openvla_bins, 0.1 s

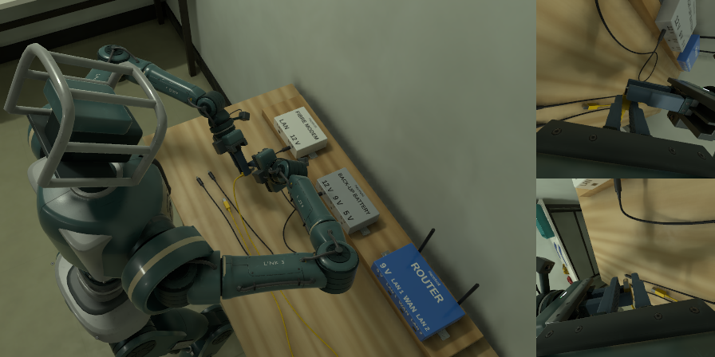R -39 -28 1366, -47 -7 88, 42 86 29, 22. L -66 -22 1361, 42 86 29, 47 6 -88, 13. Base. Camera 2033, 3 -56 -83

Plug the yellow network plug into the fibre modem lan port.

132 128 121 128 128 128 69 128 128 128 128 128 128 0 128 128 128
